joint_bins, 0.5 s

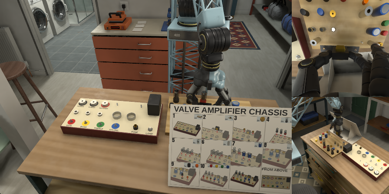R joints -1 38 19 106 -17 38 -67, 681 159 161, 0 3 -100, -11 99 3, 43, tips 0 -34 175, 30 99 175, 0 32 177, -30 99 175. Torso joints 557. Base. Camera 1363 160 708, -74 -29 -61, -33 94 -5

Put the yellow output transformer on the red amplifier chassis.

129 113 113 139 146 126 173 47 128 128 128 128 128 128 128 128 128 128 128 128 128 128 128 128
